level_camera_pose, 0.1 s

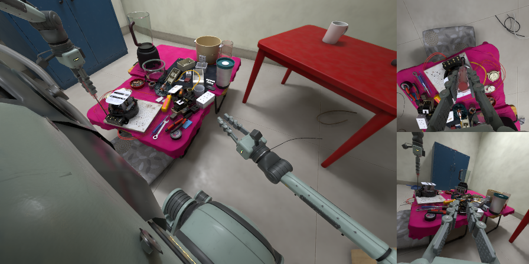R 99 429 399, -56 0 83, 83 0 56, 20. L -461 401 558, 0 100 1, -87 0 49, 20. Camera 605, 0 78 62, 100 0 0
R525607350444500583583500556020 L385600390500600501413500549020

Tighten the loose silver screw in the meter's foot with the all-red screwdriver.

L384601390501600500413500549000
